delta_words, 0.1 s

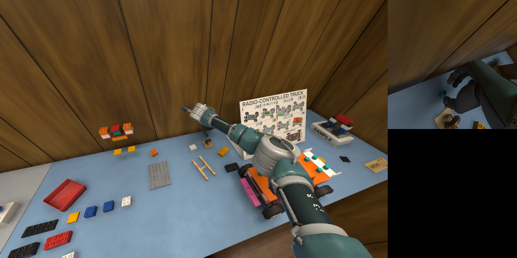R 79 525 563, 2 100 2, 60 -3 80, 27, tips 15 25 125, 24 68 125, 6 68 126, -10 40 66, -21 39 59. Base. Camera 1397, 0 68 74, 100 0 0

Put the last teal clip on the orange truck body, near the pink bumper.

R right 2 down 12 away 1 tipaway 0 close 1t500500500i500500500r500500500l500500500
